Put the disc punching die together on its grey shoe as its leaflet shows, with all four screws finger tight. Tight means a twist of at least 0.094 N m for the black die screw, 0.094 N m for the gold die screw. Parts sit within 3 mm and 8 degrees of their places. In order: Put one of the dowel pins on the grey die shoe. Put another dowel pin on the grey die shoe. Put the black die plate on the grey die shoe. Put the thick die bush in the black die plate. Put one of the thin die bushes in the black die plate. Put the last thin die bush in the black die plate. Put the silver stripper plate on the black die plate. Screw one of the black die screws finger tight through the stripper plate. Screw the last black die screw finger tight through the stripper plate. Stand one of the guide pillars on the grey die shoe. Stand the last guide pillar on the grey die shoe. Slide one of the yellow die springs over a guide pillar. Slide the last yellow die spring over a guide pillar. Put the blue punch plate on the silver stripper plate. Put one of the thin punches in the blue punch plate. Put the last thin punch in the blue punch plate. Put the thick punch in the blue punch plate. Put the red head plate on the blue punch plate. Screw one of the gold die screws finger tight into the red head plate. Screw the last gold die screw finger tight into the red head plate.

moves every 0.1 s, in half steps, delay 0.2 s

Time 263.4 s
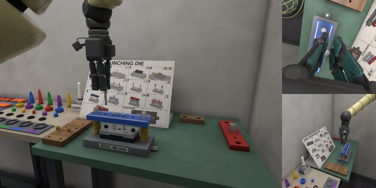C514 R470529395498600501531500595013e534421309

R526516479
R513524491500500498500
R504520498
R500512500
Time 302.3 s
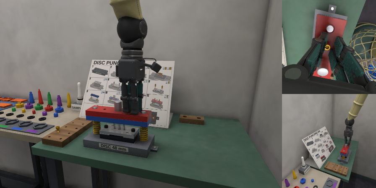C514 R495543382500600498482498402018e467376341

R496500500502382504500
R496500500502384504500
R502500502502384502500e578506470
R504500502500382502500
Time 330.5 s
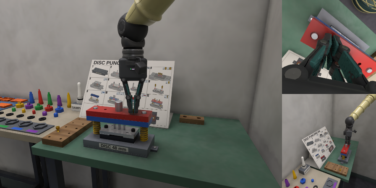C514 R494543382499600498400499497003e555418304

R500500500500552498500e487482505
R498500500500578498500
R498500500500596498500
R498500500498606498500e464456516
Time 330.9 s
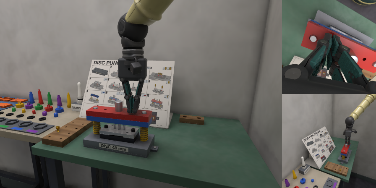C514 R494543382499600498403499522003e554416305

R498500500498610498500
R498500500498610498500e455452521
R498502500500612498500
R498502500500612498500
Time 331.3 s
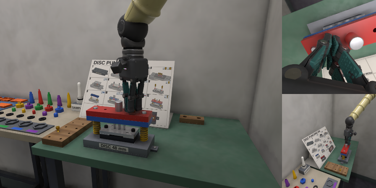C514 R494543382499600498448501585003e547407308

R498502500498614498500e432444529
R498502500498616498500
R496502498498616498500
R496502498498616498500
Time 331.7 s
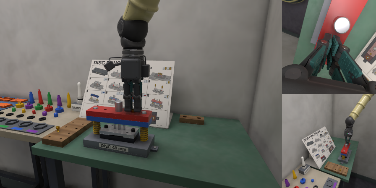C514 R495543382499600499529501596003e534396313

R496504500498618498500e409454542
R496504500498616498500
R496504498498616500500
R496504498496616500500
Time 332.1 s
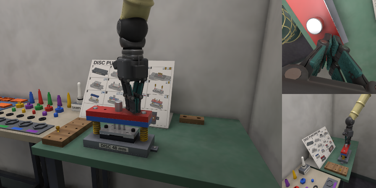C514 R495543382499600499596501528003e511382323

R496504498496616498500
R496504500496616498500
R496504498496618498500
R496504498498618498500e430494533
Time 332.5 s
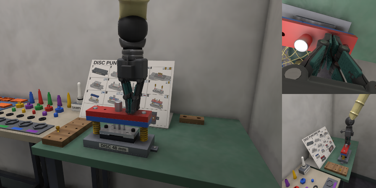C514 R495543382499600499584500445003e492377331

R500500500500480500500
hold
hold
hold
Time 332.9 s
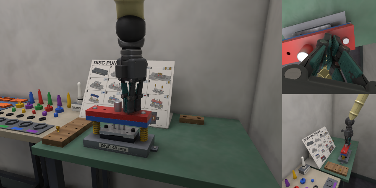C514 R495543382500600498575499434004e490377332

hold
R496500502500510500500
R498500500500522500500
R498500500500526500500
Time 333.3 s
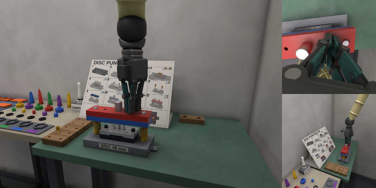C514 R495543382500600498575499434003e490377332

R498500500500524500500
R498500500500520500500
R498500500500516500500
hold
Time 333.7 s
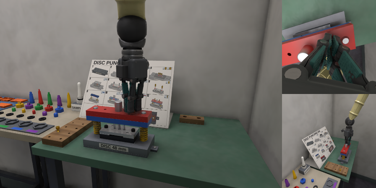C514 R495543382499600499562499422004e487376333

hold
R500500500500502500514
hold
hold
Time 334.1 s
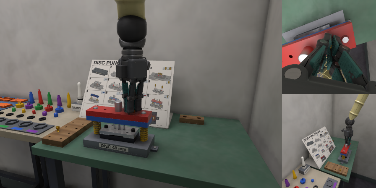C514 R495543382500600499558499419006e486376333

hold
hold
R498500500
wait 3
R500488500
R500474500
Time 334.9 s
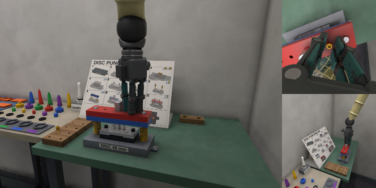C514 R495543382500600499558499418020e486376334

R500456500
R498442500
R490440501500496500500
R477452504500488500511
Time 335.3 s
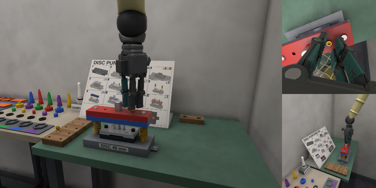C514 R495538382499600499558499418020e485373329

R461474510500466500500
R442496516500442500500
R423516520500426502500
R411526522500418502500
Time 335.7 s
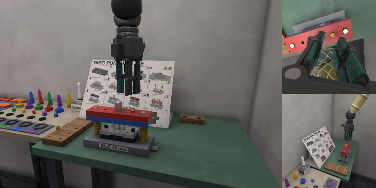C514 R488528384500600499572500430031e483369321

R407528524500416502500
R405528524500416502500e511528545
R405528524502414502500
R405528524502414504500
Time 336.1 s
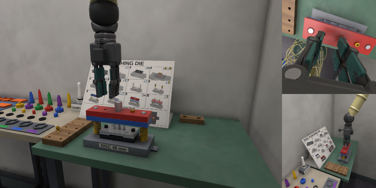C514 R470533389500600498599500484031e483374331

R403528524502414504500
R405528524502416504500
R405528524502414502500
R407530524502414502500e501548563
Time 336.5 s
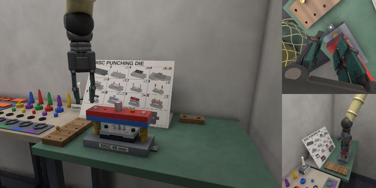C514 R452539394500600498592501539031e483379339

R415536521500416504500e505556565
R430546518500422504500e499558564
R448556514502450502500e480550558
R467562506
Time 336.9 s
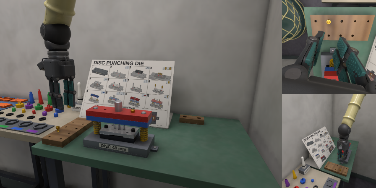C514 R432545399500600498550502586031e482389353

R486552502
R496538500
R500522500
R500512500
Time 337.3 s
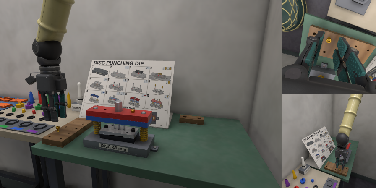C514 R424558401500600498530502595031e475398364

hold
hold
hold
hold
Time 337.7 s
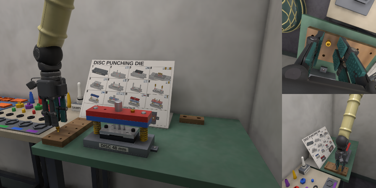C514 R424561401499600498530502595031e473399366

hold
R502508498
R506514497
R506520497
R502520498502500500500
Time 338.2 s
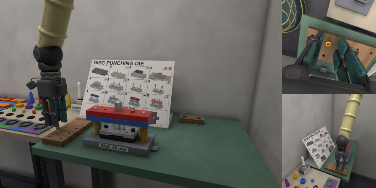C514 R425562401499600499530502595031e473400366

R498516500
R498508500
hold
hold
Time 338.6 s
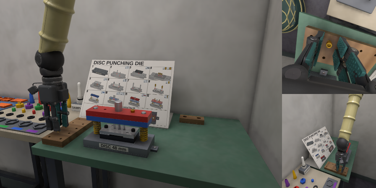C514 R425565401499600499530501595031e470401368

hold
hold
R500500500500500500469
hold
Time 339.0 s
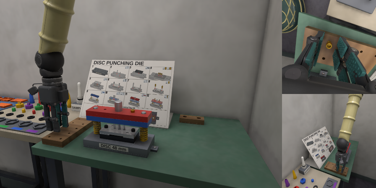C514 R425566401499600499530501595031e470401368

hold
hold
hold
hold
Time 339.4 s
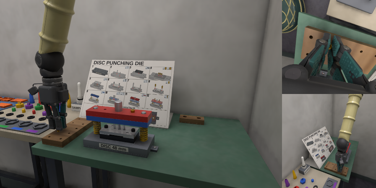C514 R425566401499600499530501595007e470401368

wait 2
R498486498
R500470498
R500450500
R500434500
R508424499e557468454
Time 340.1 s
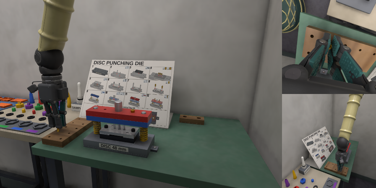C514 R425563400499600499530501595007e471399366

R519426496498494500500
R529442493500470500500
R535458494500446500500
R541468492500432500500
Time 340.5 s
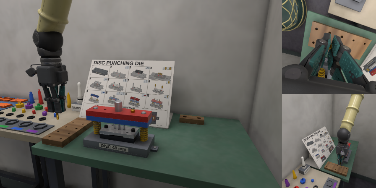C514 R427548400499600499529501596007e482392356

R549472491500428498500e600526467
R553476490500428498500
R556478488500426500500
R556478488500426500500
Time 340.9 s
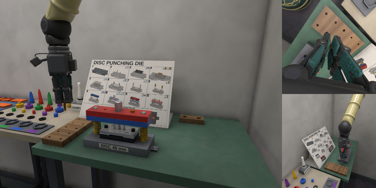C514 R436540398500600500483500598007e502395348

R556478488500426498500
R555478490502426498500e582534453
R554478488500428500500e582538451
R554478488500428500500e576538448
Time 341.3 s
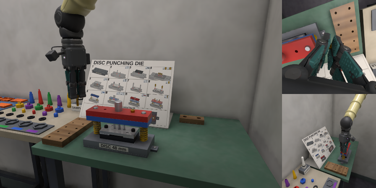C514 R448535395500600500433500574007e522401339

R555478490500428498500e570538447
R553480490500428498500
R549484489500428498500
R541498490500438500500
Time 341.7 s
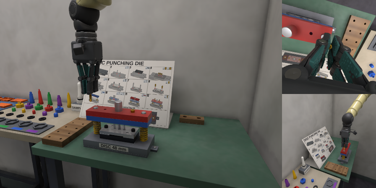C514 R460530393499600500404499529007e539410327

R533512494500452500500
R521524496500474498500e521526494
R510528499
R502522498500498500500
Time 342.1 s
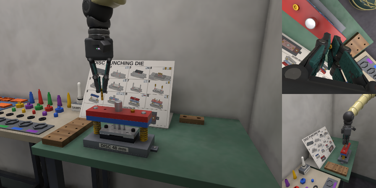C514 R470530391499600500401499483007e549417318

R498512500
hold
hold
hold
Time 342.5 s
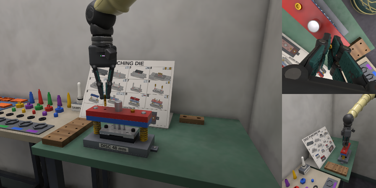C514 R471534390499600500402499479007e551420319

R498502498
R498506496
R498508496498500500500
R500510498
R500510500
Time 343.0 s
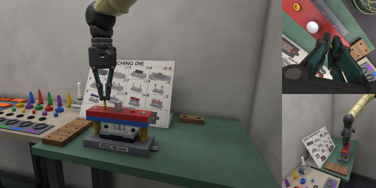C514 R471536390499600500402499479007e551420320

R498510500
R498510500
R498512500
R498512500
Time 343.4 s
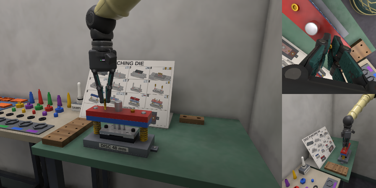C514 R471538390499600499402499479007e550421321

R500510500
R500510500
R498510500
R498510500
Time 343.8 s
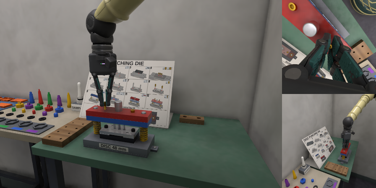C514 R471540390499600499402499479007e550421322

R500510500
R500510498
R500510498
R500498500
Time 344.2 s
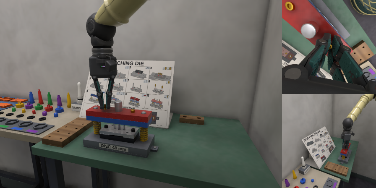C514 R471543390499600499402499479007e550422324

hold
hold
hold
hold
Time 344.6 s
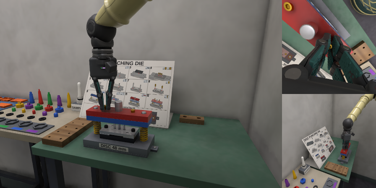C514 R471543390499600499402499479007e550422324

hold
R498498500500524498500
R498500500500550498500
R498500500500574498500e485480504
R498500500500594500500
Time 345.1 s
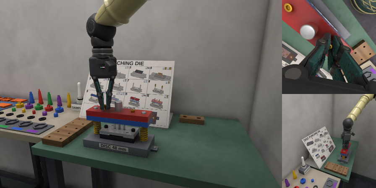C514 R471543390499600500401499486007e549421324

R500500500500602500500
R500498500498604500500e469466509
R498498500498606498500e471466509
R498498500498606498500
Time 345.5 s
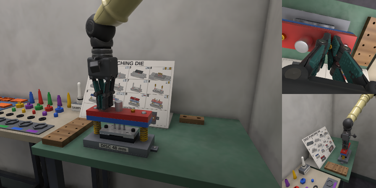C514 R471543390500600500413500549007e544415325

R498498500500606498500e463462508
R498498500500610498500
R498498500498610498500
R498498500498610500500e449456510
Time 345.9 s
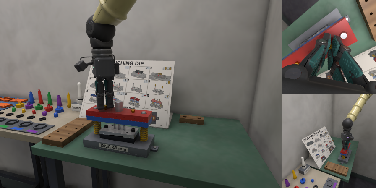C514 R471543390500600499474501596007e538408327

R498500500500610498500
R498500500500608498500e438452513
R498500500498610498500
R498500502498610498500
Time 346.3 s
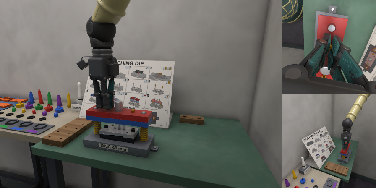C514 R471543390500600498562501579007e523395330

R498500500498610498500e420454515
R498502500500610498500
R498502500500610498500
R498502500498610498500e407466518
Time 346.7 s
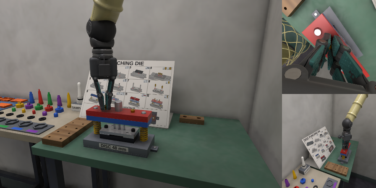C514 R471543390499600498598501518007e510388333

R498502500498610498500
R498502500498612498500
R498502500498610498500e415482519
R496502500498608496500
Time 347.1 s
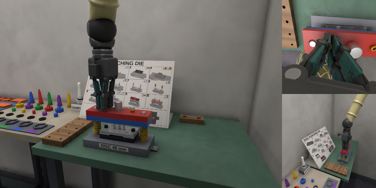C514 R471543390499600499573500431007e486378337

R498502500498610498500
R496502500498610498500e430494516
R496504498498610498500
R498504498498608498500
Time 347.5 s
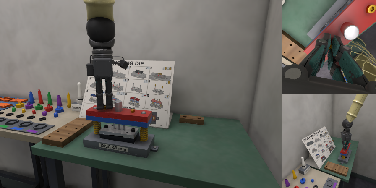C514 R471543390499600499498499400007e470376340

R498504498498608498500
R496504498498610498500e426506516
R496504498496610498500
R496504498496608498500
